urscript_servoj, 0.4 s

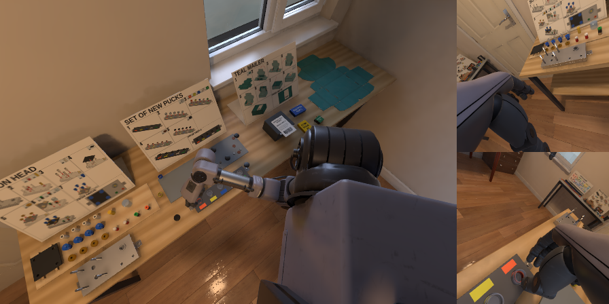R joints -10 5 114 39 -88 -64, 348 -194 66, 0 0 -100, 34 94 0, 26, tips 15 26 125, 22 67 126, 5 67 125, -11 40 66, -27 37 59. L joints -29 19 141 8 -74 16, 320 310 187, 0 0 -100, -100 0 0, 96, tips 15 12 123, 26 -105 124, 5 -106 125, -16 -106 122, -40 -102 103. Torso joints 612. Base. Camera 176 -61 865, 11 -43 -89, -97 -25 0
servoj([-0.1812, 0.0901, 1.9903, 0.6822, -1.5352, -1.1228]) # right
rq_move(187) # right
set_thumb([0.015, 0.026, 0.125]) # right
set_index([0.022, 0.067, 0.126]) # right
set_middle([0.005, 0.067, 0.125]) # right
set_ring([-0.011, 0.040, 0.066]) # right
set_little([-0.027, 0.037, 0.059]) # right
servoj([-0.5011, 0.3393, 2.4552, 0.1429, -1.2894, 0.2720]) # left
rq_move(0) # left
set_thumb([0.015, 0.012, 0.123]) # left
set_index([0.026, -0.105, 0.124]) # left
set_middle([0.005, -0.106, 0.125]) # left
set_ring([-0.016, -0.106, 0.122]) # left
set_little([-0.040, -0.102, 0.103]) # left
set_torso([0.612])
set_base([0.000, 0.000, 0.0000])

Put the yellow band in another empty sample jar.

servoj([-0.1735, 0.0794, 1.9858, 0.6767, -1.5403, -1.1247]) # right
rq_move(188) # right
set_middle([0.005, 0.067, 0.126]) # right
servoj([-0.4991, 0.3612, 2.4528, 0.1497, -1.2855, 0.2880]) # left
set_base([0.005, 0.008, 0.0000])
